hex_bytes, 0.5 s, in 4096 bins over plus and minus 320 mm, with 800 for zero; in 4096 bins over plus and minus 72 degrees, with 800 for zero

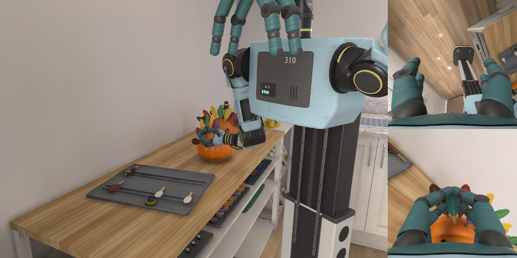R 34 421 1489, -88 1 48, 30 -78 55, 0, tips 19 -6 129, 19 4 130, -19 20 130, -19 -18 130. L 85 -8 457, 0 100 0, -53 0 85, 112, tips 19 66 131, 19 -66 131, -19 -66 131, -19 66 131. Base. Camera 587, 0 25 97, 100 1 0

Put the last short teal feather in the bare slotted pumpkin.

7B8806800800800800FFF8008008008008008008008008008008008007FE8027FF800800800000800800800800800800800800800800800800800800800
